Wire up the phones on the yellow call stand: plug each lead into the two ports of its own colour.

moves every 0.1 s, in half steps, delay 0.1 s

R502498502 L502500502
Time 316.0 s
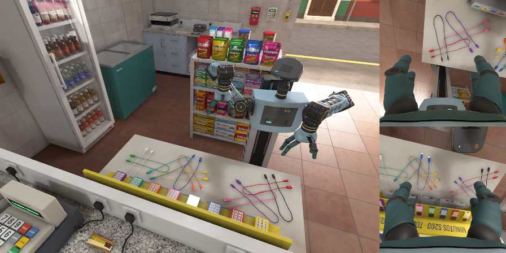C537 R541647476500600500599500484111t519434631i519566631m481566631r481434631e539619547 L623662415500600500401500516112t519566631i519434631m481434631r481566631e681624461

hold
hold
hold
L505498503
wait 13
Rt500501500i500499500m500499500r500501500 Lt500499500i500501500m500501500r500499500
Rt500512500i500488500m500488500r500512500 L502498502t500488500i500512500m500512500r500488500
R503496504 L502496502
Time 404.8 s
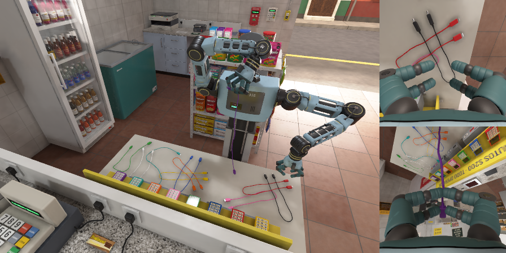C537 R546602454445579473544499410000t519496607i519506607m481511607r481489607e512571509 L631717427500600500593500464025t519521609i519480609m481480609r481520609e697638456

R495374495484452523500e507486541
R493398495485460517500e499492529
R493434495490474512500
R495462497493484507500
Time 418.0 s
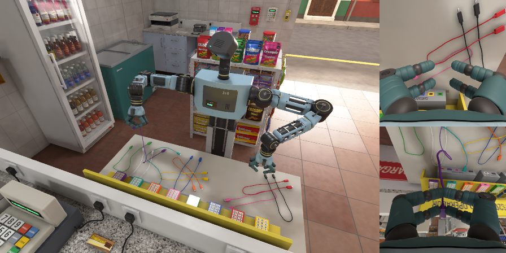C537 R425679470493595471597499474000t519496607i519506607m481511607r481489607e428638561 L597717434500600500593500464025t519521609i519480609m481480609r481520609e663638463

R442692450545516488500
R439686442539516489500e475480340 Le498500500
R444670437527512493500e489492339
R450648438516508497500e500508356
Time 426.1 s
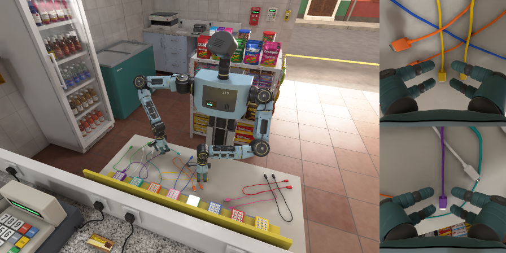C537 R451749504500600500433500574025t519479609i519521609m481521609r481480609e425642554 L518749449500600500505500600025t519521609i519480609m481480609r481520609e594689450

R500530502500504500500e499518486
R502536502e502526487
R502532502e506530499
R504524501498502500500e505524505
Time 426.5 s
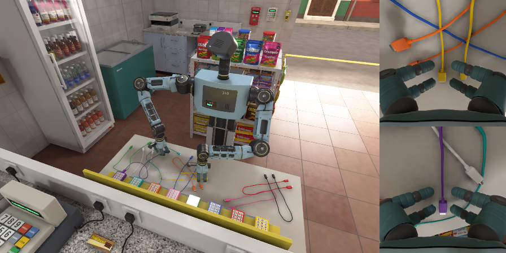C537 R451753504500600500434500575025t519479609i519521609m481521609r481480609e425644552 L518749449500600500505500600025t519521609i519480609m481480609r481520609e594689450

R505514503e505518507
R503508504
Rt500504501i500496501m500496501r500504501
Rm500496501
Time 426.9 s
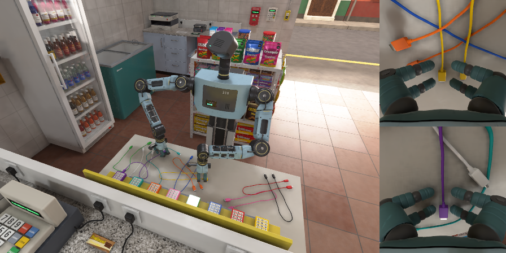C537 R451755504500600500434500575024t519480608i519520608m481520608r481480608e426647553 L518749449500600500505500600025t519521609i519480609m481480609r481520609e594689450

Rt500504501i500496501m500496501r500504501
Rt500505501i500496501m500496501r500504501
Ri500496501m500496501r500504501
Rt500504501i500496501m500498501r500504501
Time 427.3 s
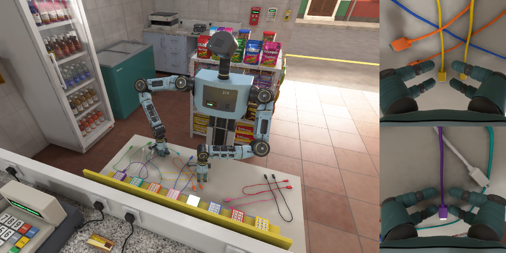C537 R451755504500600499434500575014t519486609i519516609m481516608r481485608e426647553 L518749449500600500505500600025t519521609i519480609m481480609r481520609e594689450

Rt500505501i500496501m500501501r500499501
Rt500505500i500495500
Rt500505500i500495500
Rt500505501i500496501
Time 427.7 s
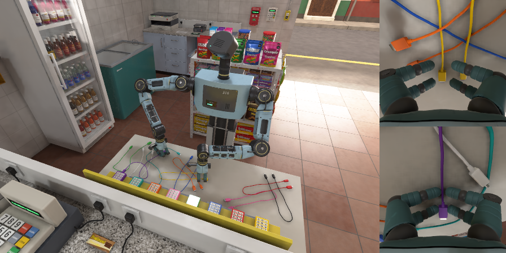C537 R451755504500600500434500575004t519491609i519511609m481516608r481485608e426647553 L518749449500600500505500600025t519521609i519480609m481480609r481520609e594689450

Rt500504501i500496501
Rt500500501i500500501
Rt500506495i500490493m500489494r500511494
Rt500512488i500481482m500480484r500520484
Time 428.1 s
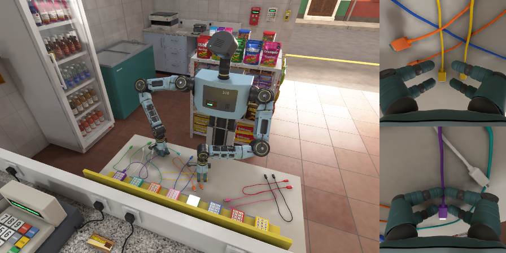C537 R451755504499600499434500575000t519493609i519509609m481516609r481485609e426647553 L518749449500600500505500600025t519521609i519480609m481480609r481520609e594689450

Rt500516483i500477474m500476476r500524476
Rt500514486i500478477m500477478r500522478
R502504502t500513488i500480480
Ri500481480
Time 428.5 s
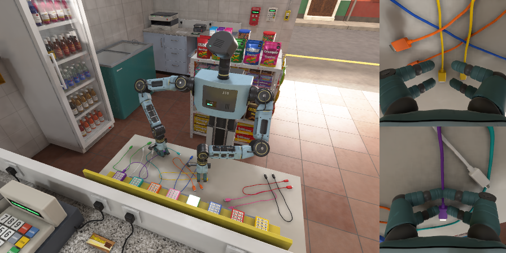C537 R451756504500600500434500575000t519496606i519505606m481513606r481488607e426647553 L518749449500600500505500600025t519521609i519480609m481480609r481520609e594689450

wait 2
R502478498500494500500
R500450488500482500500
R498422466500452500500
R498410445500422500500
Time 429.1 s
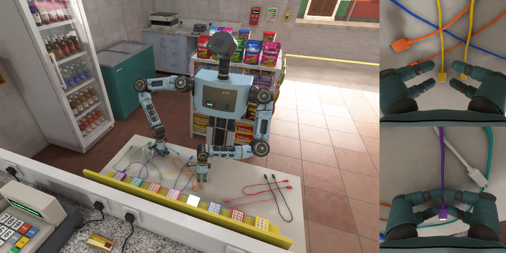C537 R451751503500600500430500572000t519496606i519505606m481513607r481487607e426644554 L517749449500600500505500600025t519521609i519480609m481480609r481520609e594689450

R497416427500396500500
R495428418500386500500
R495440416500380500500
R495448418500380500500
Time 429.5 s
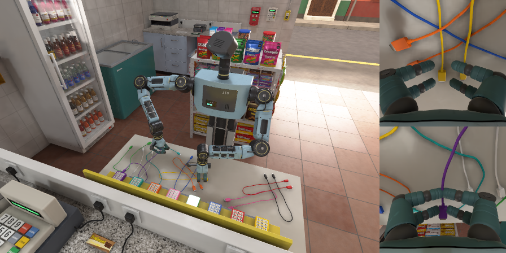C537 R450738492500600500403500524000t519496606i519505606m481513607r481487607e425644552 L518749449500600500505500600025t519521609i519480609m481480609r481520609e594689450

R495454426500380500500
R496456432500382500500
R494458436500382500500
R495458440500380500500
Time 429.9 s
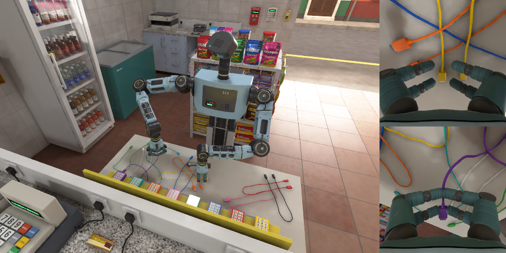C537 R449732481500600500406500466000t519496606i519505606m481513607r481487607e425647547 L517749449500600500505500600025t519521609i519480609m481480609r481520609e594689450

R494458442500380500500e497506460
R492460445500380502500e497502460
R488460445498380502500
R484462446498380502500
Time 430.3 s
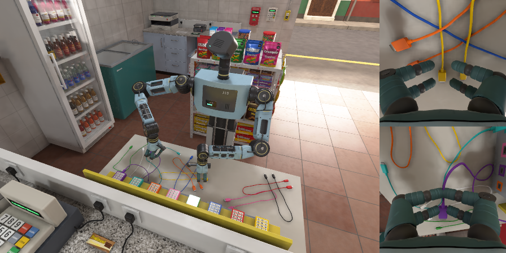C537 R447725471500600501447501415000t519496606i519505606m481513607r481487607e424648540 L518749449500600500505500600025t519521609i519480609m481480609r481520609e594689450

R480468445500382500500
R476480443500382500500
R474504444500382500500
R472532446498380502500
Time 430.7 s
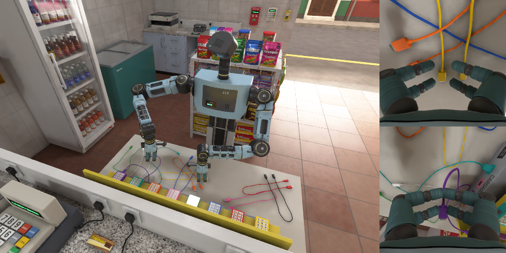C537 R443720460500600500519500402000t519496606i519505606m481513607r481487607e424650532 L518749449500600500505500600025t519521609i519480609m481480609r481520609e594689450

R472564458498380502500
R474588470498382502500
R476606478498392500500e516534463
R478612482498406500500e517532460
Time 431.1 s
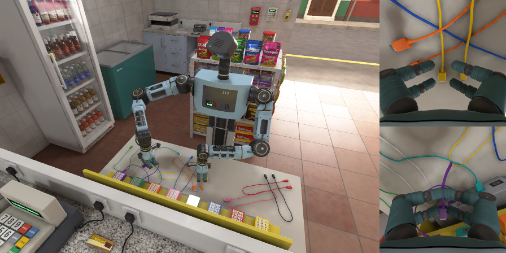C537 R438730453500600500576500435000t519496606i519505606m481513607r481487607e426655525 L518749449500600500505500600025t519521609i519480609m481480609r481520609e594689450

R483600483498436502500e520534462
R490578488498464502500e518532466
R497550492
R500526498
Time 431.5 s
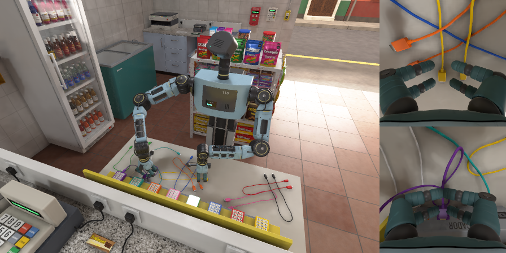C537 R435746450500600500594500465000t519496606i519505606m481513607r481487607e429659520 L517749449500600500505500600025t519521609i519480609m481480609r481520609e594689450

R502510500
hold
hold
hold
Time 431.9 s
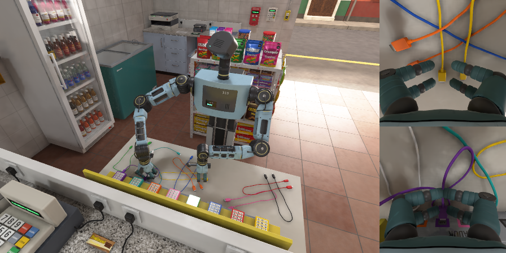C537 R435748450500600499594500466000t519496606i519505606m481513607r481487607e430660519 L518749449500600500505500600025t519521609i519480609m481480609r481520609e594689450

R500500498
R499500496500502500500
R499500494
R499498492
R498498490
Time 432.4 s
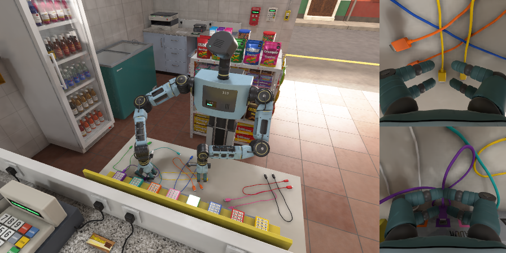C537 R435749449500600499594500465000t519496606i519505606m481513607r481487607e430660519 L518749449500600500505500600025t519521609i519480609m481480609r481520609e594689450

R498498488
R498498486
R496498487
R495498485
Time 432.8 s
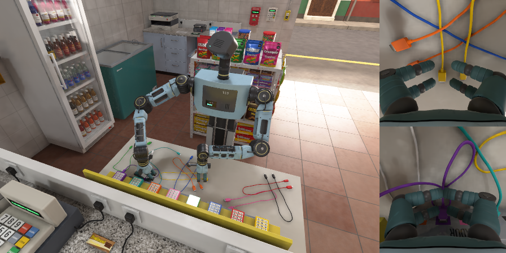C537 R434749447500600499594500465000t519496606i519505606m481513607r481488607e431661517 L518749449500600500505500600025t519521609i519480609m481480609r481520609e594689450

R495498483
R494498481
R492500481
R495500485
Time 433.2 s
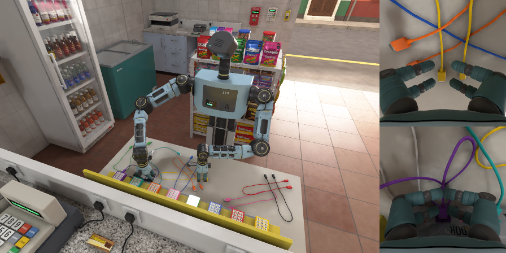C537 R433748445500600499594500465000t519496606i519505606m481513607r481488607e432661515 L518749449500600500505500600025t519521609i519480609m481480609r481520609e594689450

hold
hold
hold
R499498494
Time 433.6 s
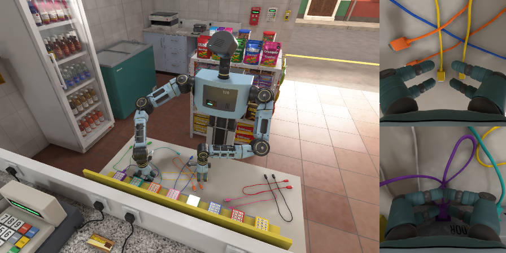C537 R433748445500600499594500465000t519496606i519505606m481513607r481488607e432662515 L518748449500600500505500600025t519521609i519480609m481480609r481520609e594689450

R500498502i500481481r500521480
Rt500507493i500487487m500483486r500517486
Rt500495500i500501498m500494497r500505497
R502498500t500487503i500512503m500504502r500495502
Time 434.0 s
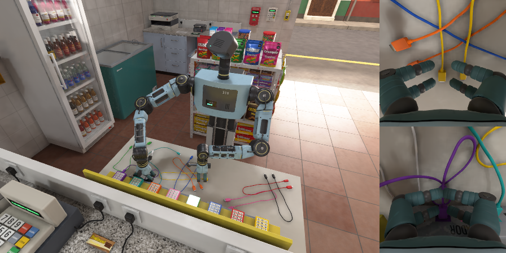C537 R433748445500600498594500465000t519495606i519505606m481514607r481487607e431661516 L518749448500600500505500600025t519521609i519480609m481480609r481520609e594689450

Rt500486503i500514503m500505502r500494502
Rt500487503i500514503m500505502r500494502
Rt500494501i500507502m500504502
Rt500499501i500502501m500502501r500499501
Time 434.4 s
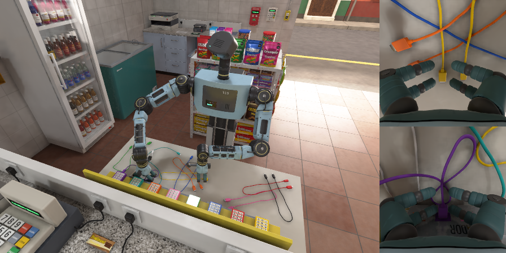C537 R433749445500600499594500465023t519480609i519519609m481519609r481481609e431661515 L517749448500600500505500600025t519521609i519480609m481480609r481520609e594689450

Rt500502500m500500499
Rm500499500
hold
hold
R502474502t500498500i500502500m500502500r500498500 L501482508500496500500t500498499i500502499m500502499r500498499
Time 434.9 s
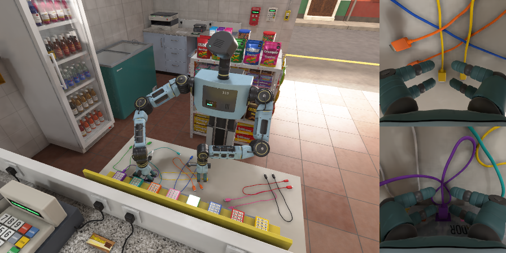C537 R433748445500600499594500465021t519482609i519519609m481518609r481481609e431661516 L518749449500600500505500600025t519521609i519480609m481480609r481520609e594689450

R502444502 L500470520500494500500t500496498i500506497m500506497r500494497
R502400502 L498470547500490500500t500498499i500503499m500503499r500497499
R505368505500498500500 L498486569500490500500t500496498i500507497m500507497r500494497
R516350521500490500500 L500508567t500501501i500498501m500498501r500502501
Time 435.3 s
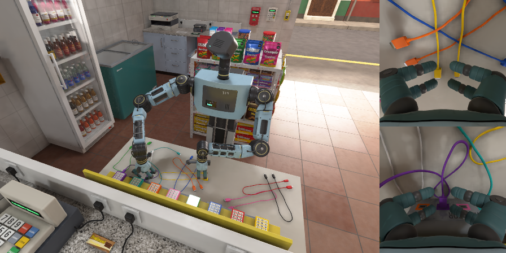C537 R433736445500600499594500465025t519480609i519521609m481520609r481479610e428656519 L517745454500600500500500600018t519518608i519484607m481484607r481516607e594690452

R535350547500476500500 L500522547i500498502m500498502r500502502
R562386582502458500500e475444574 L502524524
R583428611502442500500 L502516510
R599474632504432499500
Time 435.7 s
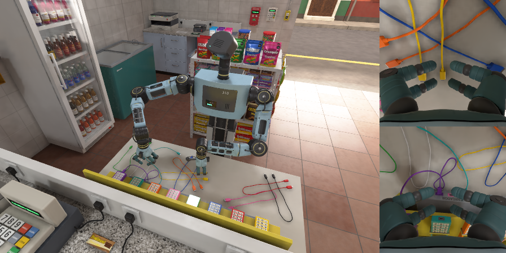C537 R441716456499600498599500483025t519479609i519521609m481521609r481479609e424647530 L517748460501600500499500600020t519519609i519482609m481482609r481518609e593692455

R601504640504430499500 L502502502500500502500m500499500r500501500
R589540632504438499500
R569566613504450499500
R546574585504468497500
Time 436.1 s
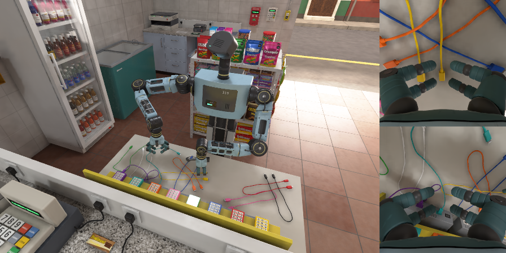C537 R455720477499600499598501519025t519479609i519521609m481521609r481479609e424644544 L517749460500600500499500600021t519519609i519482609m481481609r481519609e593692455

R526566556502484498500
R512544530
R507524515
hold
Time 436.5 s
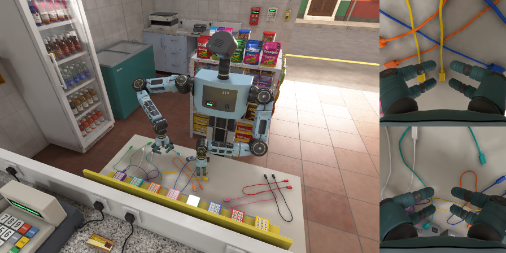C537 R458729484500600499597500525025t519479609i519521609m481521609r481479609e424645546 L517749460500600500499500600021t519519609i519482609m481481609r481519609e593692455

hold
R502500502
R502500502
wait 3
L500510502
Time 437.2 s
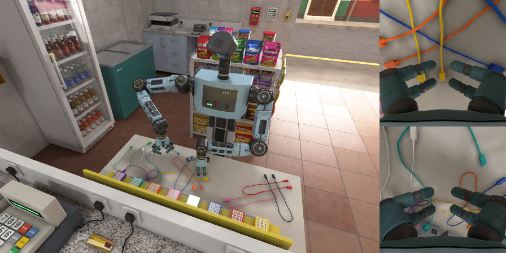C537 R458729484500600499597500525025t519479609i519521609m481521609r481479609e424645546 L517749460500600500499500600021t519519609i519482609m481481609r481519609e593692455

L500520500500498500500
L498532500
L500536500
L500532500
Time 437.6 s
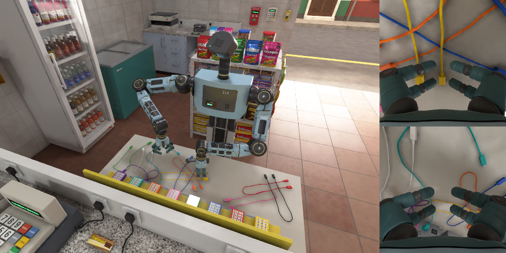C537 R458729484500600499597500525025t519479609i519521609m481521609r481479609e424645546 L516752460500600500498500600021t519519609i519482609m481481609r481519609e593692455

L502526500
hold
L502510502t500495500i500505500m500505500r500495500
Lm500504501
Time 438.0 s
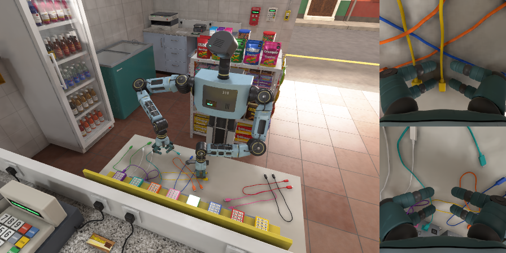C537 R458729484500600499597500525025t519479609i519521609m481521609r481479609e424645546 L516755460500600500498500600019t519518608i519483608m481482608r481518608e592693457

Lm500504501
Lt500496501i500504501m500504501r500496501
Lt500496501i500504501m500504501r500496501
Lt500496501i500504501m500499501r500501501
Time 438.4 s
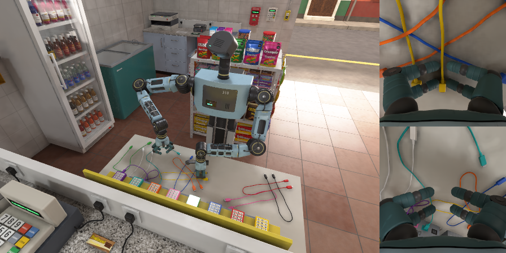C537 R458729484500600499597500525025t519479609i519521609m481521609r481479609e424645546 L516755460500600500498500600007t519512608i519489608m481487608r481513608e592693457

Lt500496501i500504501
Lt500496501i500504501
Lt500496501i500504501
Lt500498501i500502501
